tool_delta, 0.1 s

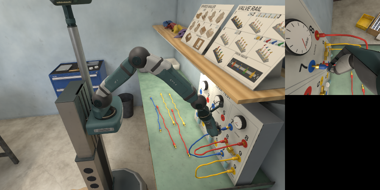R 386 628 622, 67 61 42, -11 65 -75, 0, tips 12 36 125, 16 52 126, 7 45 62. Base. Camera 909, -3 52 86, 100 6 0

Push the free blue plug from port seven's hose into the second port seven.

R503497497500500500501t505523492i504479491m500501500 B500500500
